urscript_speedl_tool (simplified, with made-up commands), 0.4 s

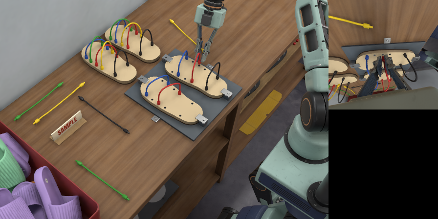R 142 1120 1082, -17 89 -42, 91 -2 -42, 11. Base. Camera 1191, 0 80 60, 100 0 0

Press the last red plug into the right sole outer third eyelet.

speedl(in_tool([0.009, -0.001, 0.020, 0.00, 0.00, 0.00]), a=5)
rq_move(255)
set_base([0.000, 0.000, 0.000])
